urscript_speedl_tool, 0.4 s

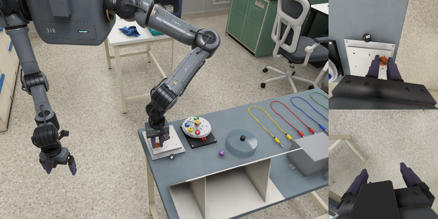R -412 860 596, 0 100 0, -100 0 6, 94. L -22 834 719, 0 100 0, -97 0 -24, 24. Base. Camera 1717, 1 66 75, 100 -1 0

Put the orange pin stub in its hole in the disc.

speedl(in_tool([0.000, 0.000, 0.000, 0.00, 0.00, 0.00]), a=5) # right
rq_move(0) # right
speedl(in_tool([-0.075, -0.185, -0.066, 0.00, 0.01, -0.96]), a=5) # left
rq_move(254) # left
set_base([0.000, 0.000, 0.000])
